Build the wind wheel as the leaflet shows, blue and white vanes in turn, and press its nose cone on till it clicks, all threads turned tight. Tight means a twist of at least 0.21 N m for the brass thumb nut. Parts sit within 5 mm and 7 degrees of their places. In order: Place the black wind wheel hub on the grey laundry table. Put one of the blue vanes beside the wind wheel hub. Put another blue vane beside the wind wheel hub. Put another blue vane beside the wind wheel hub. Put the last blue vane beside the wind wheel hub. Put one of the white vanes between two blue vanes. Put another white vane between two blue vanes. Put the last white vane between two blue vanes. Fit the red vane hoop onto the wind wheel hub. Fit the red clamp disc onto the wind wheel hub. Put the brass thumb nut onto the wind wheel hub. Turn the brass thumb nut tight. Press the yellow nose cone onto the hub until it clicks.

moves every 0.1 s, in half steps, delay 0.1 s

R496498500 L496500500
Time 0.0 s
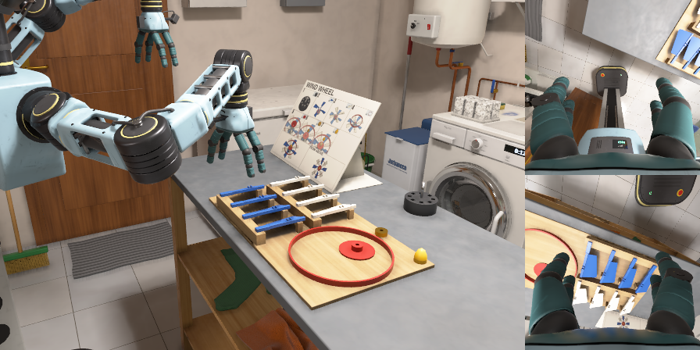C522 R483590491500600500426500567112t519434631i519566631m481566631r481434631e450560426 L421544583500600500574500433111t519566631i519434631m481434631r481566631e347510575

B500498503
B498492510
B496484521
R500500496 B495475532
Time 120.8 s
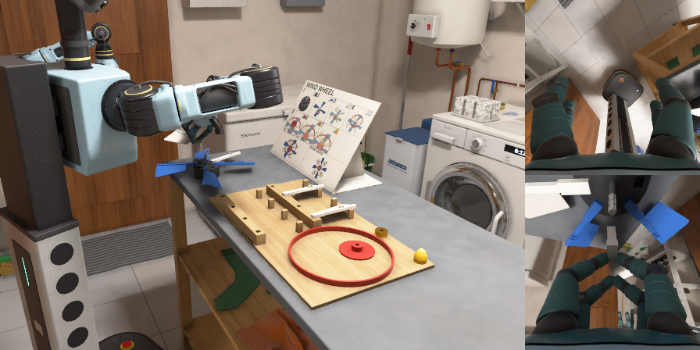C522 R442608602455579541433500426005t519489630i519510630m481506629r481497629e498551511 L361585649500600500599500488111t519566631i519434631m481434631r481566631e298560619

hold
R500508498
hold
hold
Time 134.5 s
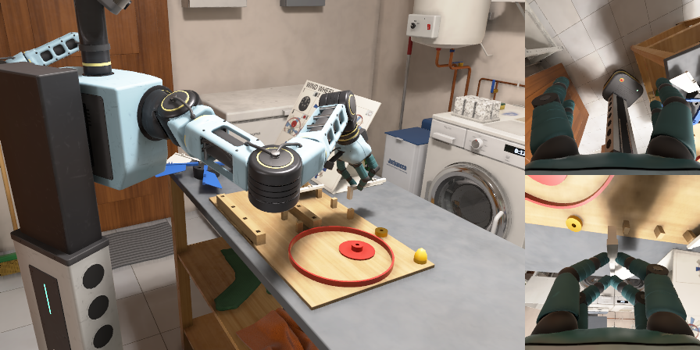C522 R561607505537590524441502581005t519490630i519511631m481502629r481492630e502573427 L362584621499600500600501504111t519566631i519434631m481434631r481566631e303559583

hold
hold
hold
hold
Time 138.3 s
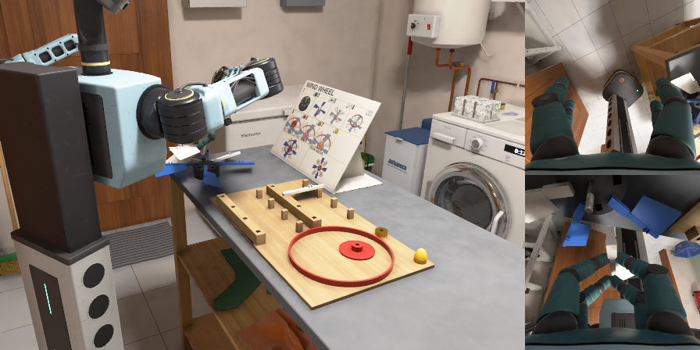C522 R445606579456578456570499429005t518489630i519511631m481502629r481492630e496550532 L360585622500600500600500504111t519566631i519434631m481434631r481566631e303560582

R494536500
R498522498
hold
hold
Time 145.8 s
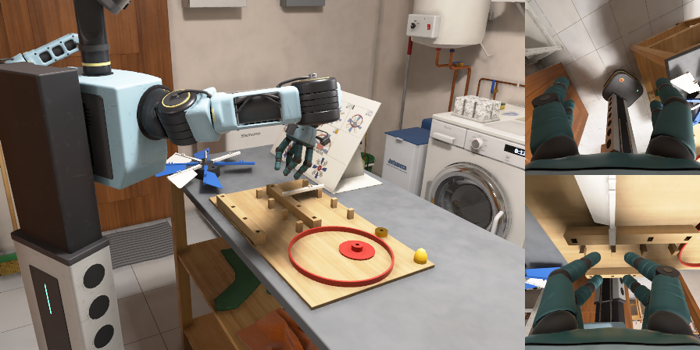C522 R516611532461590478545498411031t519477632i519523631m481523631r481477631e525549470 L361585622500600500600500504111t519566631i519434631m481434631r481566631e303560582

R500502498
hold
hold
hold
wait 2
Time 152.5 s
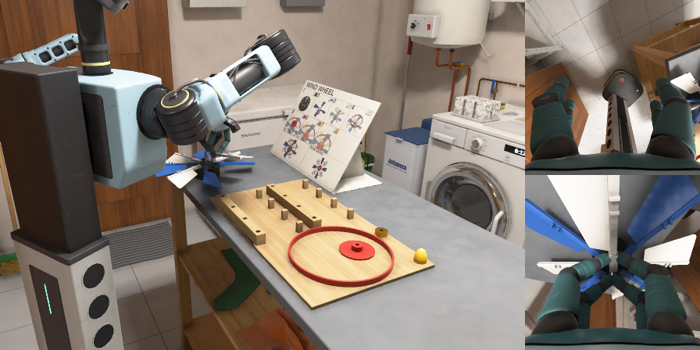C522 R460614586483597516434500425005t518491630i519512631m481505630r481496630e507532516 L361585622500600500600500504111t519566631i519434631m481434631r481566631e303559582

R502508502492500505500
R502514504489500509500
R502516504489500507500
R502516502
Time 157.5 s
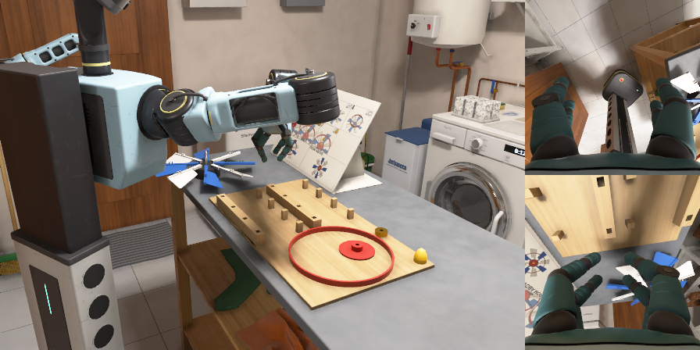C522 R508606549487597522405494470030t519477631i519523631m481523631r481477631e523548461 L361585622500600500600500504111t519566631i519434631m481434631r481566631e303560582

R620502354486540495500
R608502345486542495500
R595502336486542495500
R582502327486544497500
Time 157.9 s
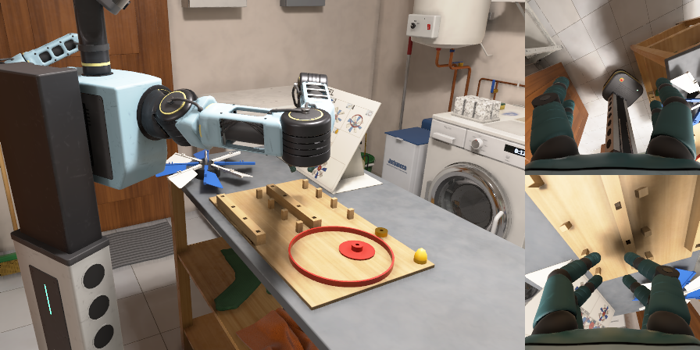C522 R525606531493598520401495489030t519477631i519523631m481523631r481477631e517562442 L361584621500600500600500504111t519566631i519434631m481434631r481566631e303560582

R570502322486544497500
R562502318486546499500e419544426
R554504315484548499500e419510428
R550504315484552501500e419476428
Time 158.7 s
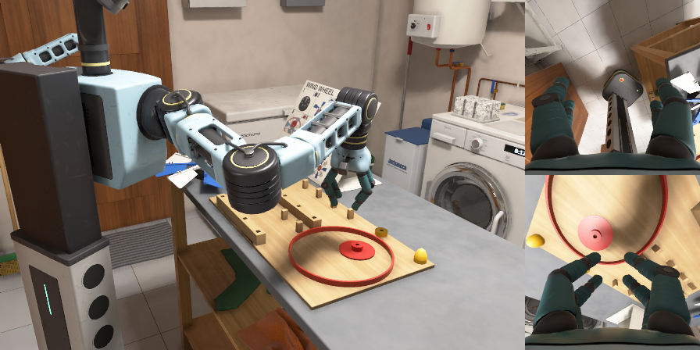C522 R546607477500600510407497538030t519477631i519523631m481523631r481477631e493570419 L361585621500600500600500504111t519566631i519434631m481434631r481566631e303559582

R587530361486544503500e506488502
R574542389488534501500
R551552421492524501500
R529562452494514500500
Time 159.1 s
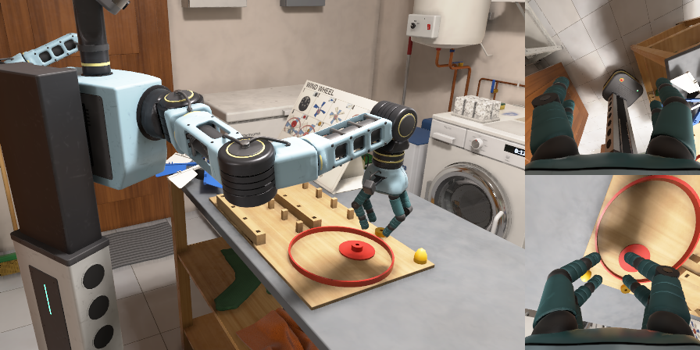C522 R561611452499600503421498561030t519477631i519523631m481523631r481477631e493567418 L361584621500600500600500504111t519566631i519434631m481434631r481566631e303559582

R514560477
R505550490
R500534496
hold
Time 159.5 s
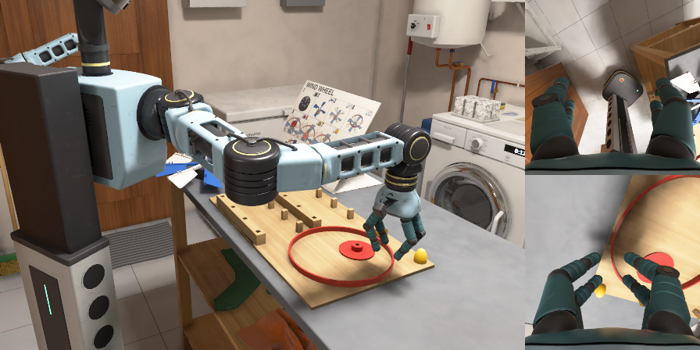C522 R564620446499600501425499566030t519477631i519523631m481523631r481477631e494567419 L361584621500600500600500504111t519566631i519434631m481434631r481566631e303559582

hold
hold
hold
hold
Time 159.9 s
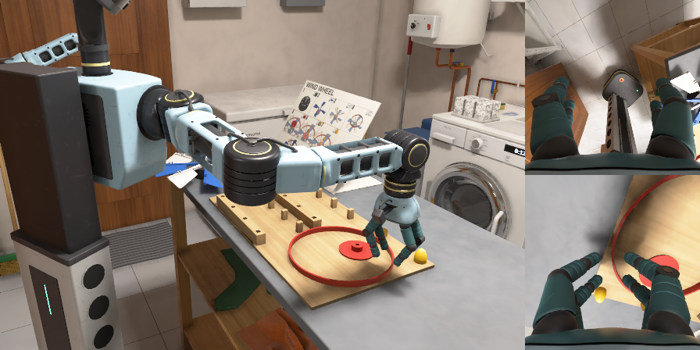C522 R565622446500600500425499566030t519477631i519523631m481523631r481477631e493567419 L361584621500600500600500504111t519566631i519434631m481434631r481566631e303559582

hold
hold
R498500502
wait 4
R496504498t500505500i500495500m500496500r500505500
R496512498
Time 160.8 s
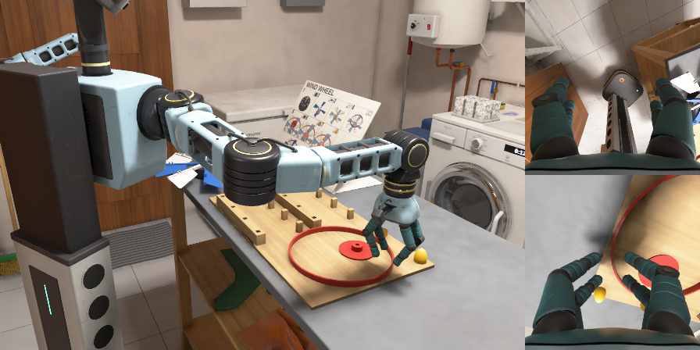C522 R564622446500600500425500566030t519477631i519523631m481523631r481477631e493567419 L361584621500600500600500504111t519566631i519434631m481434631r481566631e303559582

R494526498t500505500i500495500m500496500r500505500
R492538499t500505500i500495500m500496500r500505500e492512497
R494544500t500505500i500495500m500496500r500505500
R494542500500500498500t500505500i500495500m500496500r500505500
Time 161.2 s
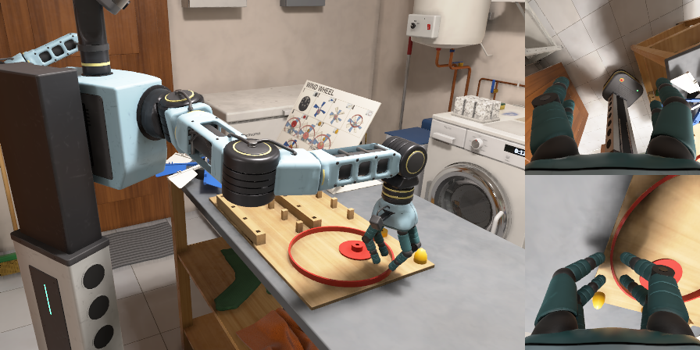C522 R564626446500600500425500566019t519483631i519518631m481519631r481482631e493567419 L361584621500600500600500504111t519566631i519434631m481434631r481566631e303559582

R496534498t500505500i500495500m500496500r500505500
R498522498t500505500i500495500m500496500r500505500
R498512500t500505500i500495500m500496500r500505500
Rt500505500i500495500m500496500r500505500
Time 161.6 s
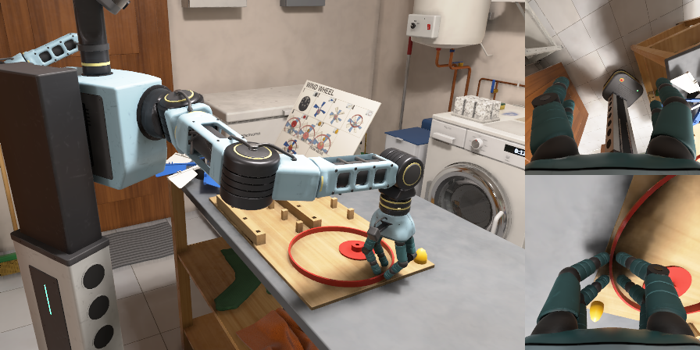C522 R564632446500600500425500566006t519490631i519512631m481513631r481489631e492568418 L361584621500600500600500504111t519566631i519434631m481434631r481566631e303559582

Rt500501500i500495500m500496500r500505500
Rt500499500i500495500m500496500r500505500
Rt500502499i500498499m500499500r500501499
Rt500513494i500483491m500485493r500516491
Rt500523487i500469479m500471481r500531479
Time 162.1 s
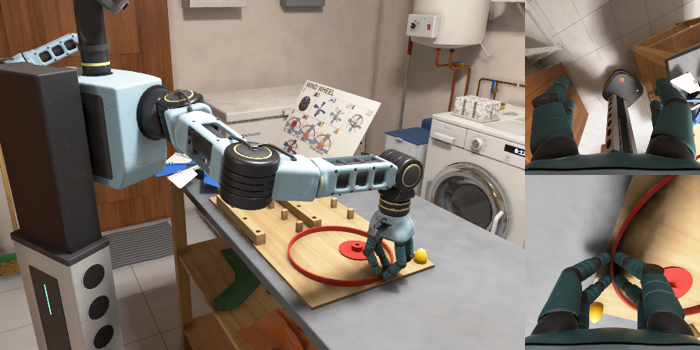C522 R563632446500600500425500566001t519491631i519508632m481509631r481492632e492568418 L361584621500600500600500504111t519566631i519434631m481434631r481566631e303559582

Rt500528482i500461468m500463471r500538469
Rr500537471
Rt500526483m500465472
Ri500462469r500536471
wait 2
R498496498
R498490498502500502500
R500482498506500506500
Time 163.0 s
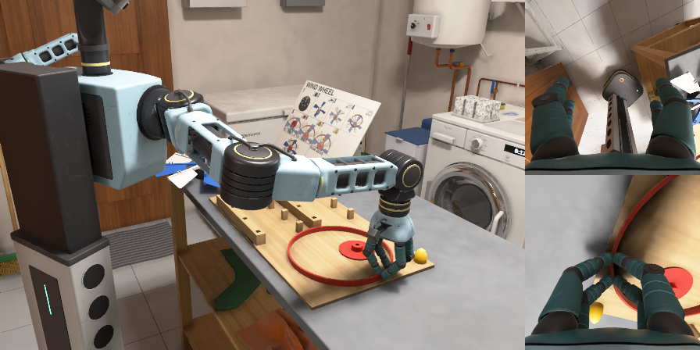C522 R563632446500600500425500566000t519494630i519507631m481507630r481494630e492569418 L361584621500600500600500504111t519566631i519434631m481434631r481566631e303559582

R500474498509500513500
R502466496515500517500
R502454496519500521500
R502440496519500519500
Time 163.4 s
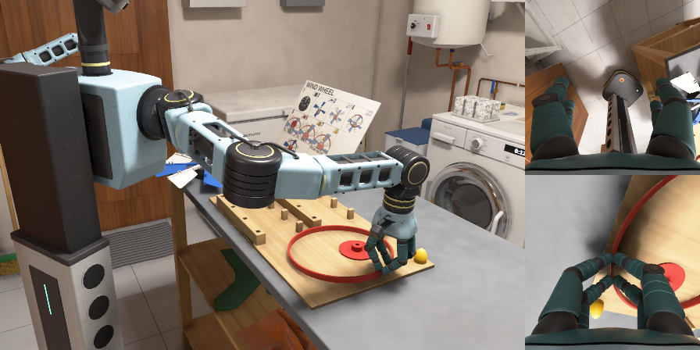C522 R564629446495600504425494566000t519495630i519507631m481507630r481495630e494568419 L361584621500600500600500504111t519566631i519434631m481434631r481566631e303559582

R500424500515500517500e519494513
R498412502e517494511
R491406511e510482505
R478412535502496502500e498468496
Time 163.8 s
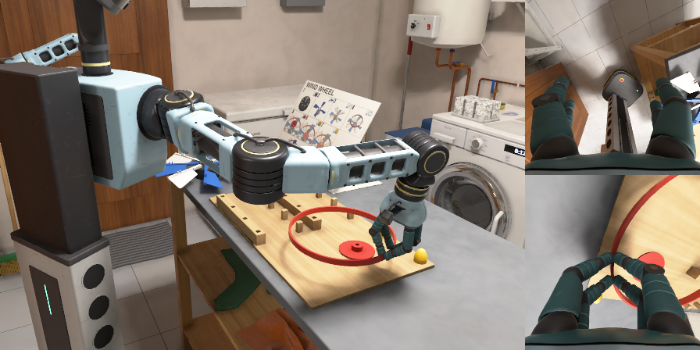C522 R564619446486598512426482565000t519495630i519507631m481508630r481495630e497567421 L361584621500600500600500504111t519566631i519434631m481434631r481566631e303559582

R458424563500494502500e491454489
R437444600500492502500t500525484r500535472e489456487
R417460629500490502500e491470491
R406476648502488502500e500484500
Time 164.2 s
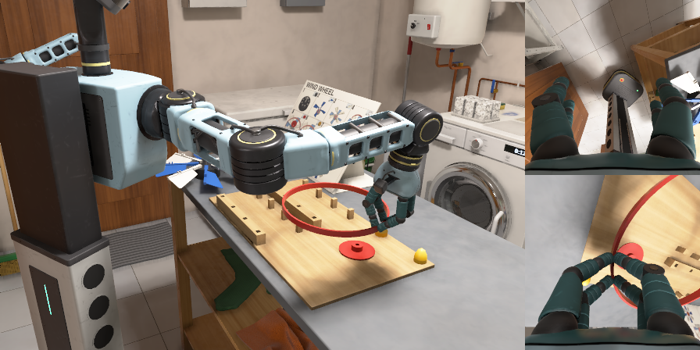C522 R559607454486598512425481563000t519495630i519507631m481508630r481495630e496562420 L361584621500600500600500504111t519566631i519434631m481434631r481566631e303559582

R399486658502486502500e511494509
R399492660502486502500e527498520
R401496664504486502500e542500533
R405498666504486502500e559500548
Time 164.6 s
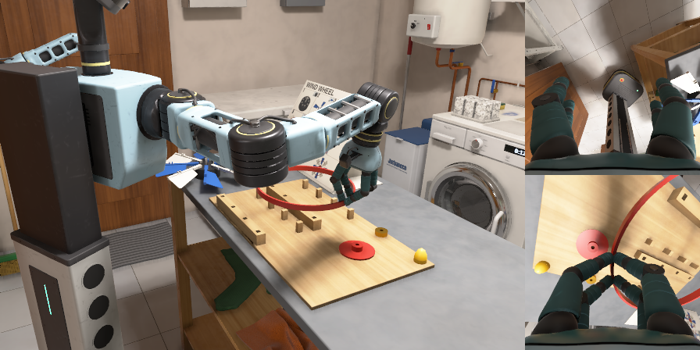C522 R545603477485598510421482558000t519495630i519507631m481508630r481495630e497559421 L361584621500600500600500504111t519566631i519434631m481434631r481566631e303559582

R409500668504486502500
R413500669502486502500
R413500669502486502500
R405498666502486502500
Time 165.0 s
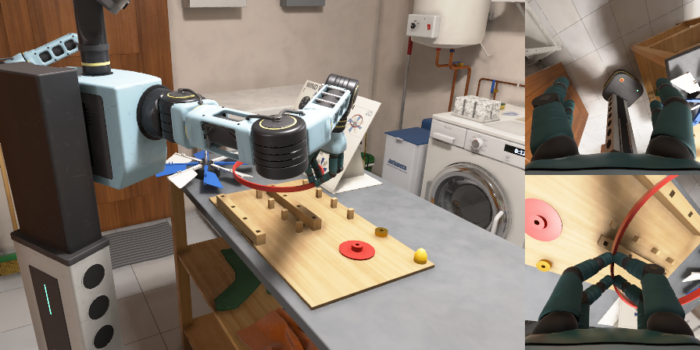C522 R532603503484598509417482552000t519495630i519507631m481508630r481495630e507559429 L361584621500600500600500504111t519566631i519434631m481434631r481566631e303559582

R399498664504486502500
R391498659504488502500
R388500655504488502500m500464471r500535473
R386500655504488502500e546496659 Le500500502
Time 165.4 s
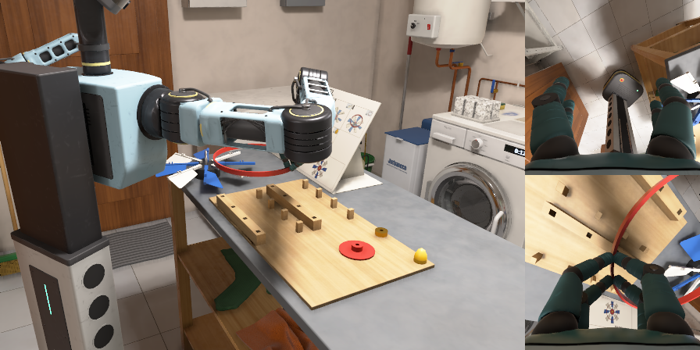C522 R518603528483598508413482546000t519495630i519507631m481508630r481495630e520558448 L361584622500600500600500504111t519566631i519434631m481434631r481566631e303559582

R384500653504486502500e531494668
R386498655504486500500e514492675
R388498655504486500500e496492680 Le500498500
R392500653504488500500e478496677
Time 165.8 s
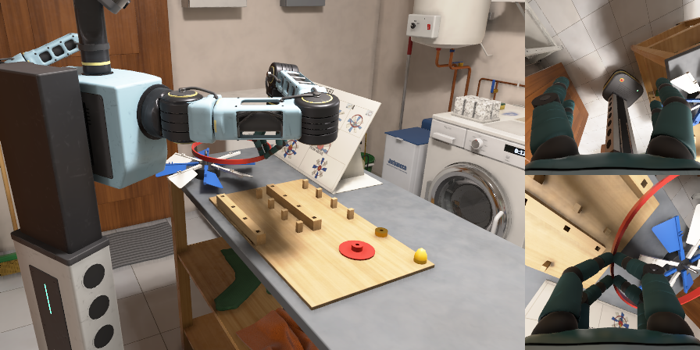C522 R501603552482598507410481540000t519495630i519507631m481508630r481495630e526558474 L361584622500600500600500504111t519566631i519434631m481434631r481566631e303559582

R398504648504488500500e463494666
R416516625504490500500
R436532596504492500500
R460548559
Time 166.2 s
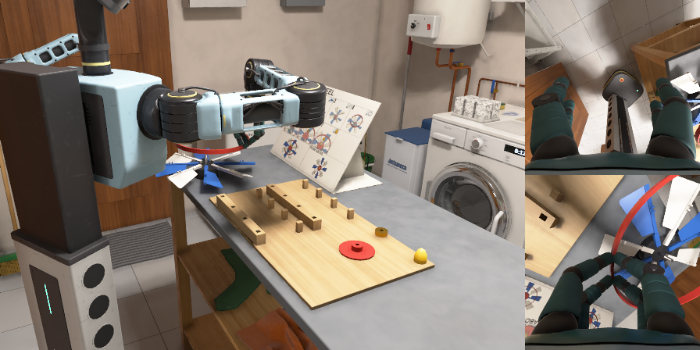C522 R487604573482598506408481534000t519495630i519507631m481507630r481495630e522557500 L361585622500600500600500504111t519566631i519434631m481434631r481566631e303560582

R480558531
R493554510
R498542502
R500526498
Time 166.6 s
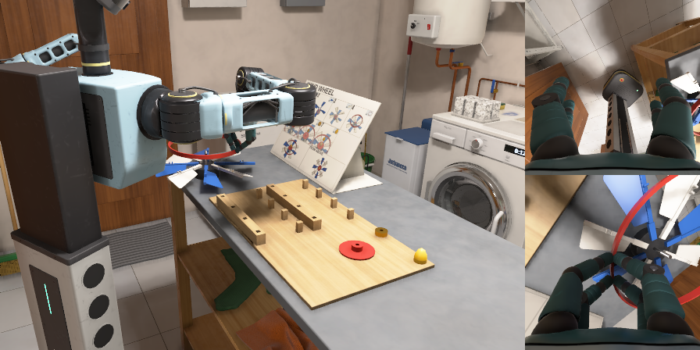C522 R480612583482598506407481532000t519495630i519507631m481508630r481495630e518560508 L361585622500600500600500504111t519566631i519434631m481434631r481566631e303560582

Rt499524484i500461468r500534474
R500504498
hold
R500500498500500502500
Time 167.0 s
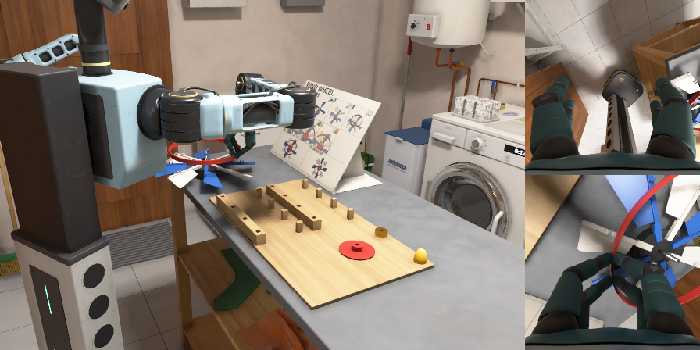C522 R480615583482598507407481532000t518495630i519507631m481508630r481495630e518561508 L361585622500600500600500504111t519566631i519434631m481434631r481566631e303560582

hold
hold
R502504496500500498500
R502510496
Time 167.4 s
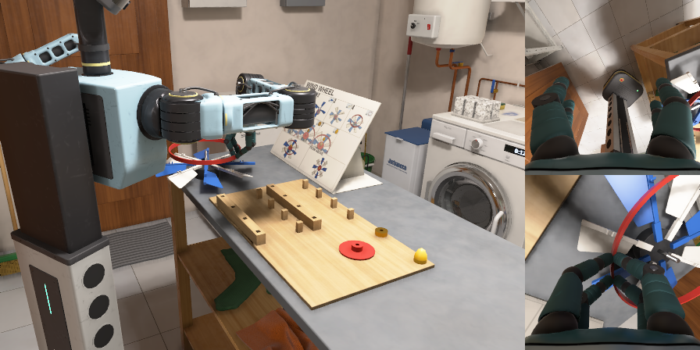C522 R480616583481598506407480532000t518495630i519507631m481508630r481495630e518561508 L361585622500600500600500504111t519566631i519434631m481434631r481566631e303560582

R502514496498500496500
R502516496
hold
R502506498500500498500
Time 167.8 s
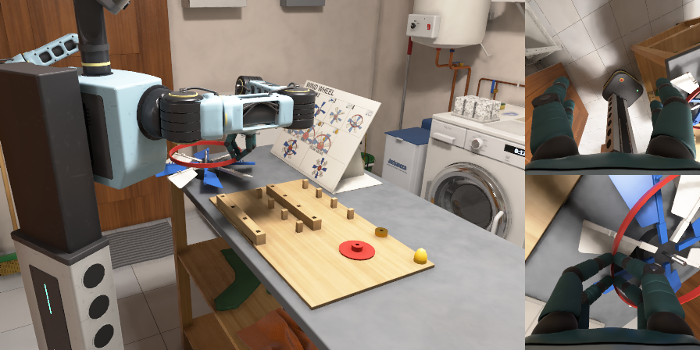C522 R481618583483598505407483532000t518495630i519507631m481508630r481495630e518562508 L361585622500600500600500504111t519566631i519434631m481434631r481566631e303560582

R500502498
hold
hold
hold
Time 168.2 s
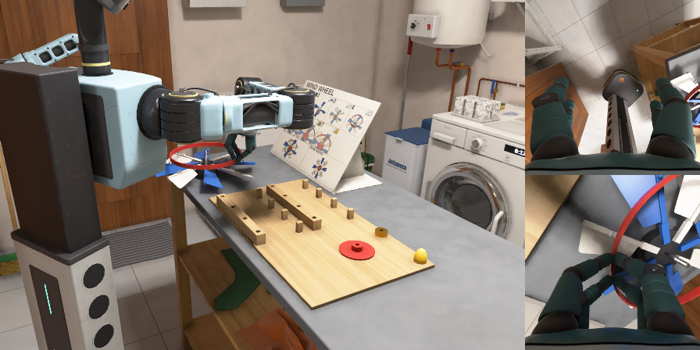C522 R481619583484599505407483532000t518495630i519507631m481508630r481495630e518562509 L361585622500600500600500504111t519566631i519434631m481434631r481566631e303560582

hold
hold
Rt500524485i500461467m500464470r500534475
R502498494
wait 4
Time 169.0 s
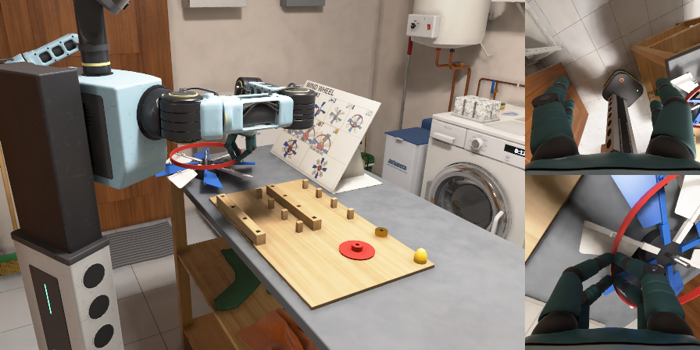C522 R481619583484599505407484532000t519495630i519507631m481507630r481495630e518562508 L361585622500600500600500504111t519566631i519434631m481434631r481566631e303560582

R500500498500498498500
R498502498498498494500
R498504500
R498504500498500494500
R498506498
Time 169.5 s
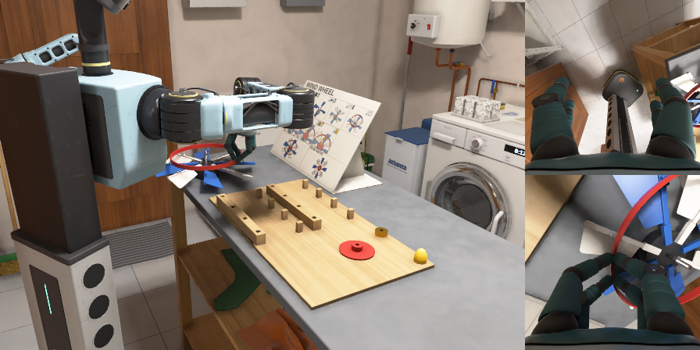C522 R481619583486599505406485531000t519495630i519507631m481507630r481495630e518562509 L361585622500600500600500504111t519566631i519434631m481434631r481566631e303560582

R498508498500500496500
R500508496
R500508496500500498500
R502504496
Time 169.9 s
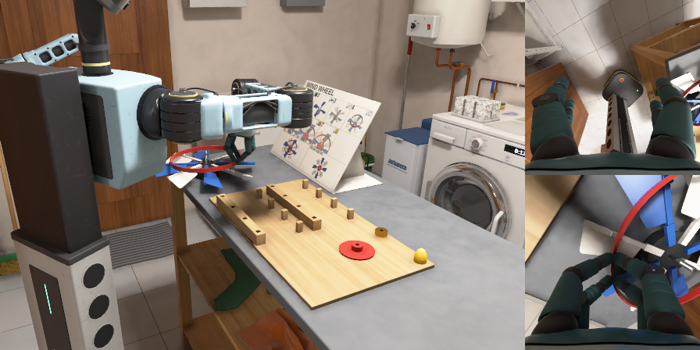C522 R480620583489599504406488531000t519495630i519507631m481507630r481495630e517562510 L361585622500600500600500504111t519566631i519434631m481434631r481566631e303560582

R502504496
R502504496498500498500
R502506496498500494500
R500508498497500490500
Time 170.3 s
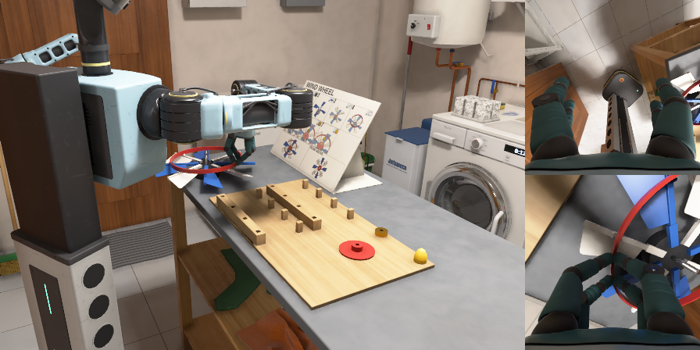C522 R481621583490599504406489532000t519495630i519507631m481507630r481495630e517562510 L361585622500600500600500504111t519566631i519434631m481434631r481566631e303560582

R500508498497500488500
R498510498495500486500
R498510498495500484500
R498508498495500486500
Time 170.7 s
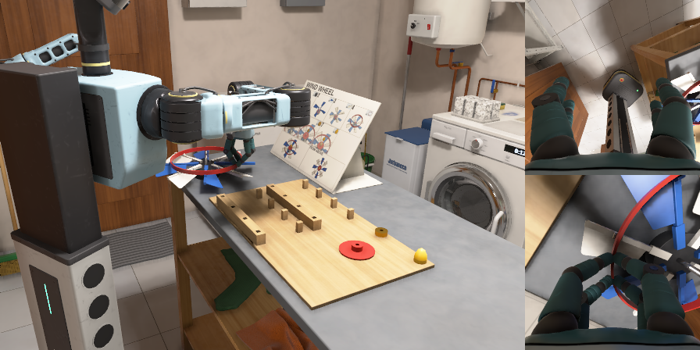C522 R481623583496600502405495532000t519495630i519507631m481507630r481495630e516562512 L361585622500600500600500504111t519566631i519434631m481434631r481566631e303560582

Ri500461466m500464470r500534476
hold
R500500498498500498500
hold
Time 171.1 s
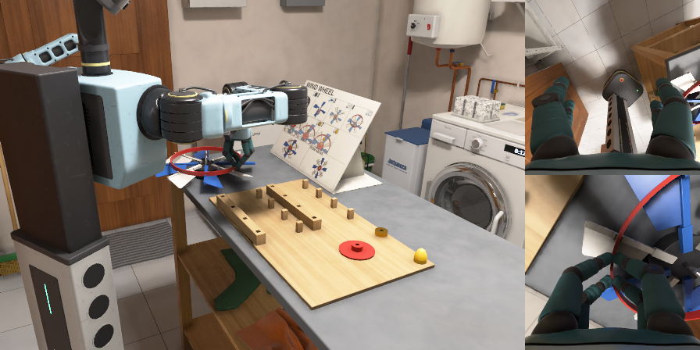C522 R480624583502600500405501532000t519494630i519507631m481507629r481494630e514561515 L361585622500600500600500504111t519566631i519434631m481434631r481566631e303560582

hold
hold
R500494496502500506500
R502490496503500512500
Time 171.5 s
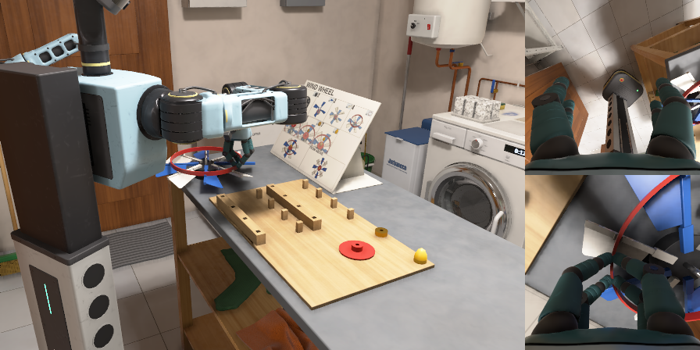C522 R480624583502600500405502532000t519494630i519507630m481507629r481494630e514561515 L361585622500600500600500504111t519566631i519434631m481434631r481566631e303560582

R502486496505500518500
R502484496507500520500
R502488498i500462467r500535474
R502492500503500510500
